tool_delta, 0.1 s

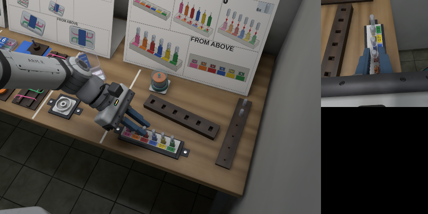R -68 675 367, 69 68 -27, -37 1 -93, 15. Base. Camera 741, -3 84 54, 100 3 0

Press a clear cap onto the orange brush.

R518498487500500500500 B500500500
